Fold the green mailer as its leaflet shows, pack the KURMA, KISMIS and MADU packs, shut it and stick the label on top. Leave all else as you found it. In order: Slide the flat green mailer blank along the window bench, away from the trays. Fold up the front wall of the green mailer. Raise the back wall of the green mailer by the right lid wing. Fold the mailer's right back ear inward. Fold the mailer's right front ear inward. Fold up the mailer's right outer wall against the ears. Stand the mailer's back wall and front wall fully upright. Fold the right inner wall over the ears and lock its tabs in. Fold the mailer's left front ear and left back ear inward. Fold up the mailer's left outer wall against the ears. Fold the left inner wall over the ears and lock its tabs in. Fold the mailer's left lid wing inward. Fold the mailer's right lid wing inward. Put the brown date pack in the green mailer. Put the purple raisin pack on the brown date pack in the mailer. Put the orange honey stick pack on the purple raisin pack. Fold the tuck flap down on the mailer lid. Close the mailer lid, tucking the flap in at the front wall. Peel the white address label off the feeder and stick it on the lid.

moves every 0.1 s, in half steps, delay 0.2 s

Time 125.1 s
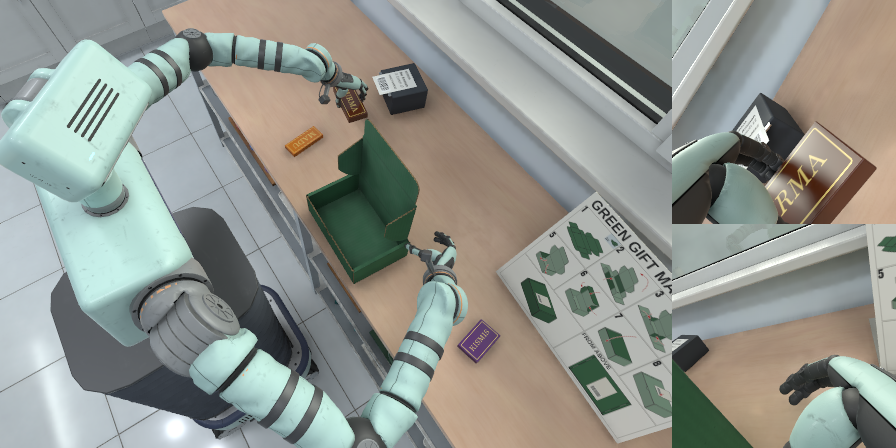C562 R540720356451548572587526542067t513500604i518579605m503579605e500688252 L499736474497599511405501467053t513494605i517429606m503428605e408674459

L450484403498498502500
L451482405498498502500
L450482403498496500500
L450482403
L451482405
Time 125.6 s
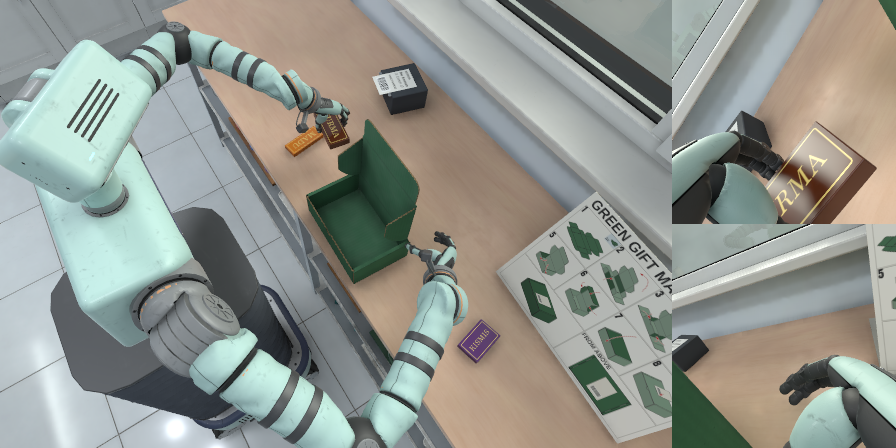C562 R540720356451548572587526542067t513500604i518579605m503579605e500688253 L486732448497599511406501465053t513494605i517429606m503428605e398672463

L451482405500498502500e517502495
L450482403e529504491
L450482403498498500500e536510483
L460484403498496500500t499489499m500504500e551514477
L478486400500496502500e575516462
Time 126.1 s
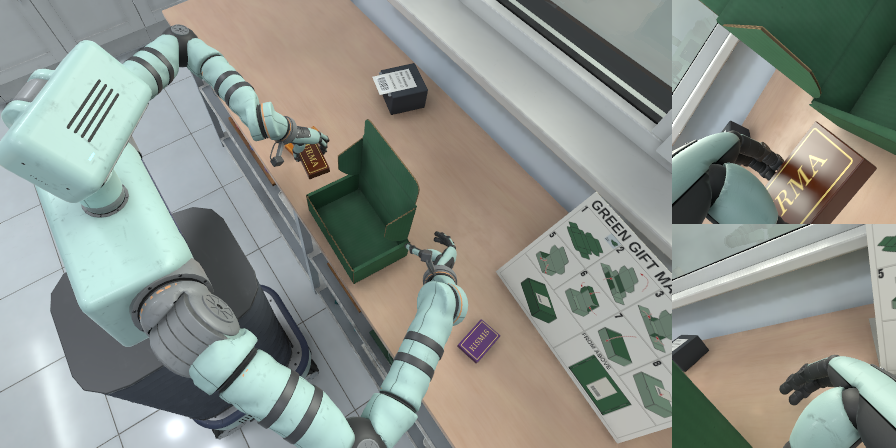C562 R540721356451548572587526542067t513500604i518579605m503579605e500688253 L473728421497599511407501463053t513494605i517429606m503428605e400673462

L509490403500496502500e592516447
L543494409500496500500e598514436
L564498415498496500500e593510427
L569498419498494500500
L567498421500494500500
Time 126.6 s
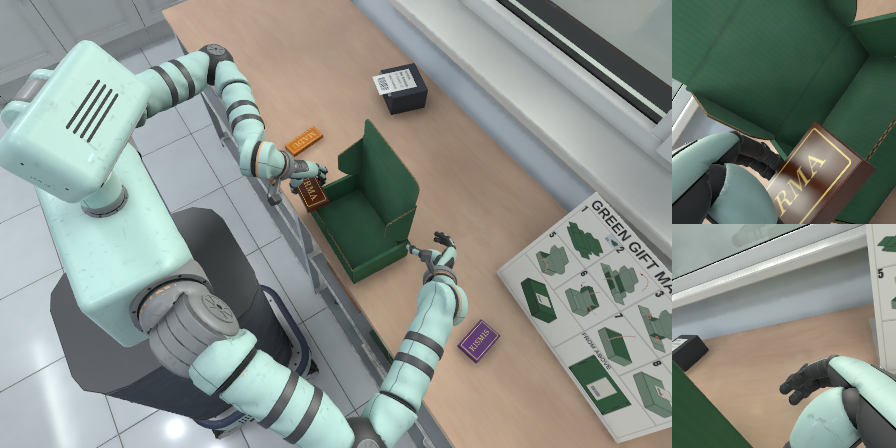C562 R540721356451548572587526542067t513500604i518579605m503579605e500688253 L476726395496599510409500459053t512494604i518429606m503428605e421678451

L568498423500496498500
L552498440498496498500
L523496471
hold
hold
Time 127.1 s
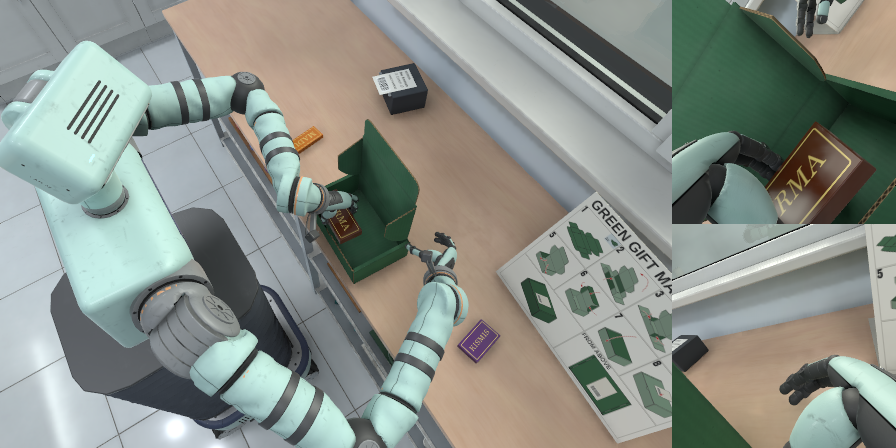C562 R541721356451548572587526542067t513500604i518579605m503579605e500688253 L493727376494599510411499454053t512494604i518429606m503428605e441678429

Lt501489500
hold
hold
L498496502
L499496504
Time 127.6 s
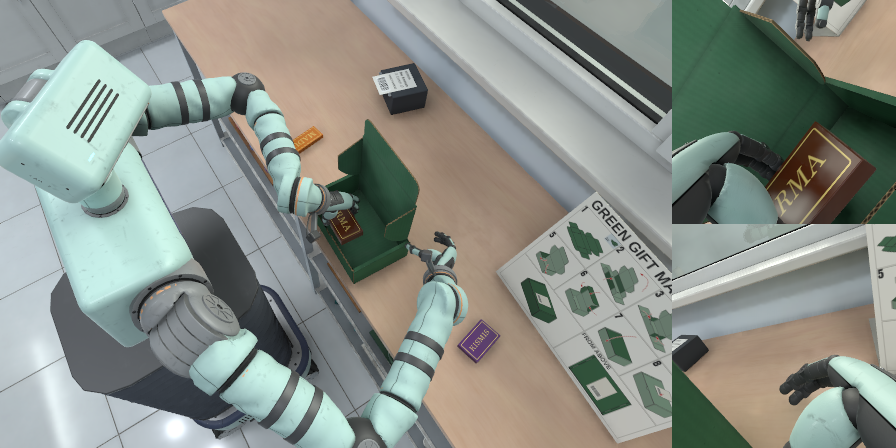C562 R540721356451548572587526542067t513500604i518579605m503579605e500688253 L493727376495599509411500455053t512494604i518429606m503428605e441679428

hold
hold
hold
L519518513
L539540526
L534556522
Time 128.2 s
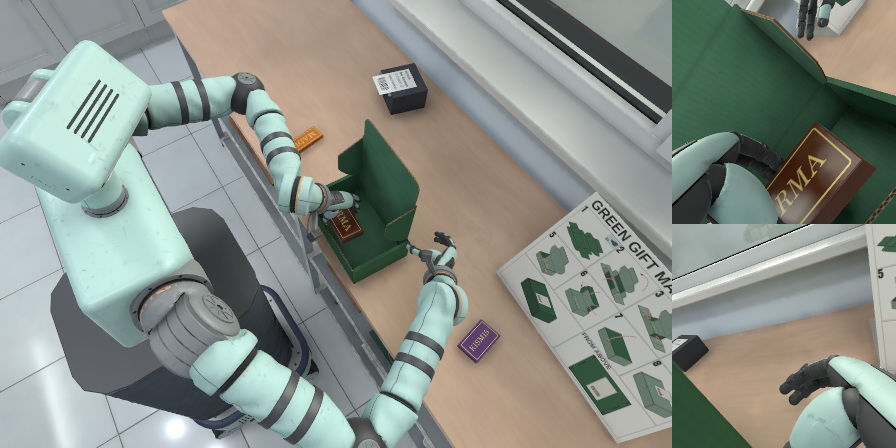C562 R540721356451548572587526542067t513500604i518579605m503579605e500688253 L494727377495599509411500455053t512494605i518429606m503428605e441679429

L521566515
L509570506
L500568502
L498546500
L496522501
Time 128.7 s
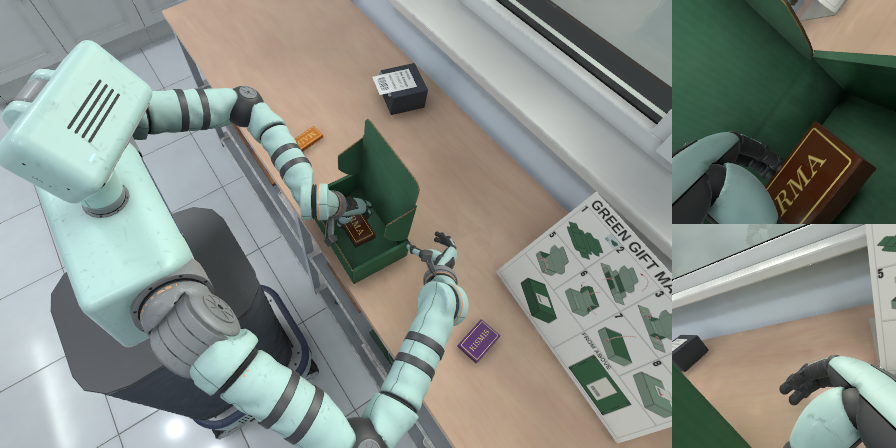C562 R541721356451548572587526542067t513500604i518579605m503579605e500688253 L502743381494599510411499454053t513494605i518429606m503428605e439687426

L496510501
L498508500
hold
hold
hold
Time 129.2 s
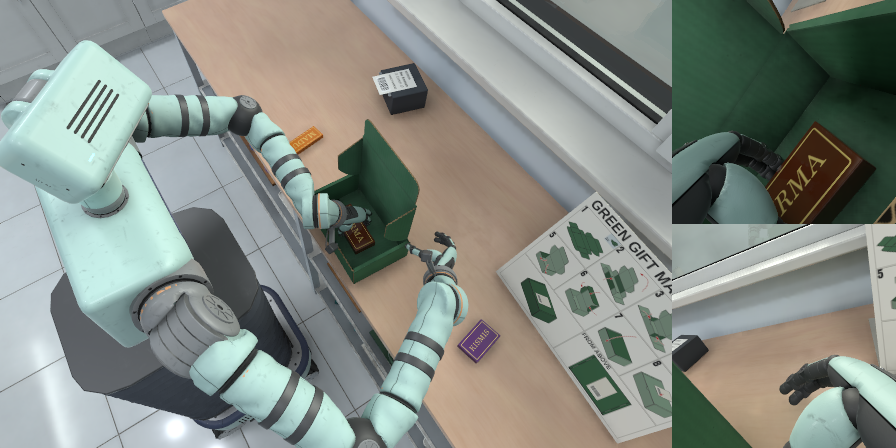C562 R540721356451548572587526542067t513500604i518579605m503579605e500688253 L502752381495599510411500455053t513494605i518429606m503428605e437692424

R512498486487510498500t500495500i500505500m500505500 Lt501494500i500503500m500502500
R525500471477520496500t500492499m500508500 L496498501t500499500i500501500m500501500
R531500468475524494500i500506500 Lt500501500i500499500m500499500
R531500468473524495500t500496500 Lt500502500i500498500m500498500
R531498468473522497500 Lt500502500i500498500m500497500
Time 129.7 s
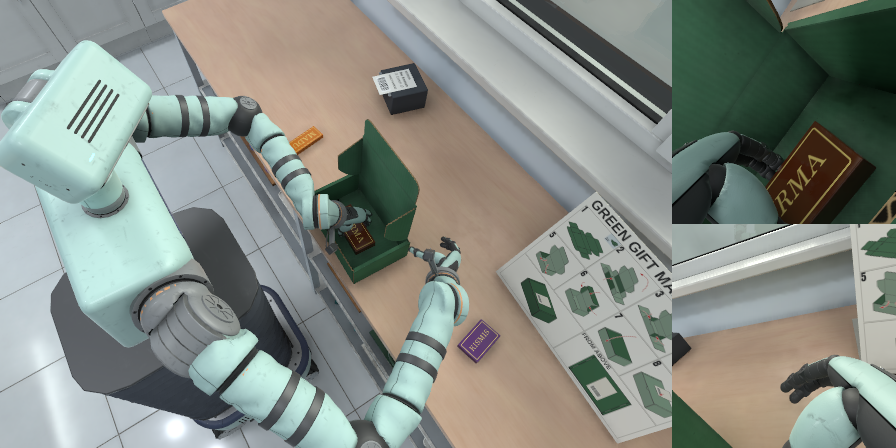C562 R544721353457555571590528533075t512495604i518583605m503583605e501683251 L502752381495599509411500455054t513495605i518428606m503428606e437692424

R529500468473522497500 Lt500503500i500497500m500497500
R529504466473524495500 L498498500t500507500i500492500m500491500
R527504467473524495500 L498492500
R525506469471524497500 L498462500e507480507
R523510469471524499500 L496430503e513464514
